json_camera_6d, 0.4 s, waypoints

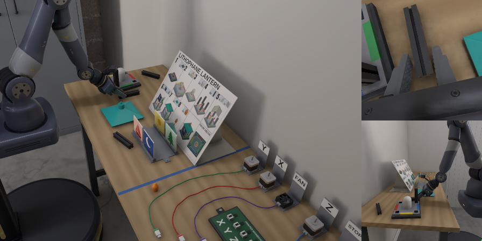R -281 -128 1547, 59 40 70, 46 55 -70, 30. Base. Camera 850, 5 -80 -59
{"arm": {"position": [-0.281, -0.128, 1.547], "rotation": [0.664, -0.735, -0.136, 0.461, 0.546, -0.700], "gripper": 0.030}, "base": [0.000, 0.000, 0.000]}

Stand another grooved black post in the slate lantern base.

{"arm": {"position": [-0.280, -0.127, 1.550], "rotation": [0.664, -0.735, -0.137, 0.461, 0.547, -0.699], "gripper": 0.030}, "base": [0.000, 0.000, 0.000]}
